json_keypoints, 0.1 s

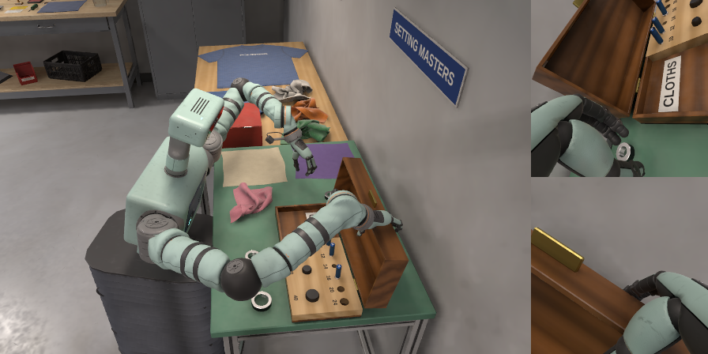R 689 -98 1046, 8 34 -94, 95 25 17, 81, tips 13 -10 103, 18 91 104, 3 90 105. L 456 242 976, 1 0 -100, -88 48 -1, 30, tips 12 -18 105, 17 -60 105, 4 -61 105. Base. Camera 539 -955 1847, -14 79 -60, 99 16 -2
{"right": {"points": [679.4, -138.7, 1158.3, 640.9, -110.5, 1037.3, 736.7, -85.4, 1054.4], "thumb": [12.9, -10.4, 103.3], "index": [17.6, 90.7, 103.5], "middle": [3.4, 89.6, 105.3]}, "left": {"points": [455.7, 243.0, 1095.7, 434.5, 254.3, 975.5, 478.1, 230.5, 975.9], "thumb": [12.3, -18.3, 104.7], "index": [17.4, -60.5, 105.3], "middle": [3.7, -60.5, 105.0]}, "base": [0.0, 0.0, 0.000]}

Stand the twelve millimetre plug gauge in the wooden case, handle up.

{"right": {"points": [663.4, -142.8, 1162.8, 628.6, -113.4, 1040.9, 723.9, -88.4, 1061.3], "thumb": [13.1, -9.9, 103.9], "index": [17.1, 91.7, 102.6]}, "left": {"points": [466.4, 267.2, 1096.6, 444.7, 279.2, 976.6, 488.0, 254.8, 976.6], "thumb": [12.0, -18.1, 104.2], "index": [17.4, -60.6, 105.4], "middle": [3.8, -60.2, 105.4]}, "base": [-0.1, 0.0, 0.000]}
